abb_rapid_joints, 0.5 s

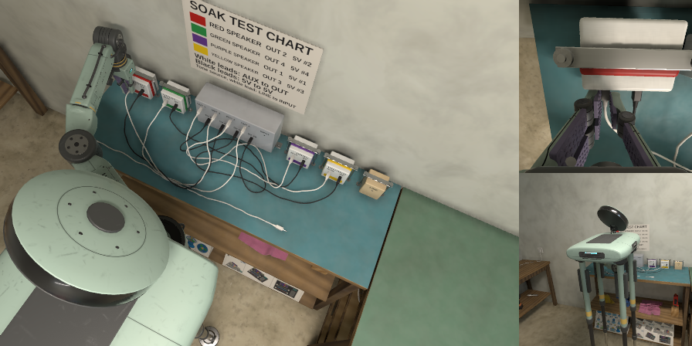R joints -74 99 87 57 -96 -95 14, 700 467 66, 4 0 -100, 4 -100 0, 10. Torso joints 591. Base. Camera 87 -270 1225, 41 13 -90, 44 -90 7
MoveAbsJ [-74.1,98.5,87.1,57.3,-96.0,-94.9,14.0], vmax, fine, tool0;
g_MoveTo 9.7;
Set_torso [591.4];
Set_base [0.0,0.0,0.0];

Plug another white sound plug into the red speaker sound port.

MoveAbsJ [-74.3,98.6,87.0,57.6,-96.1,-94.9,14.0], vmax, fine, tool0;
g_MoveTo 21.4;
Set_base [-0.1,-0.1,0.0];
